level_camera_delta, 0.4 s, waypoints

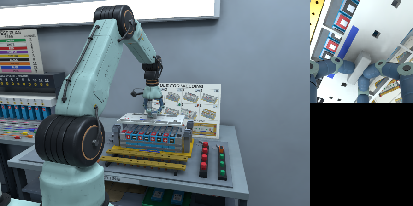R -21 365 1022, -2 100 -1, 24 1 97, 9, tips 0 -19 132, 8 7 130, -4 7 131. Base. Camera 526, -1 28 96, 100 3 0

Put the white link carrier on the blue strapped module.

R502507500500500500491t500519483i497486493m503483492 B499500500
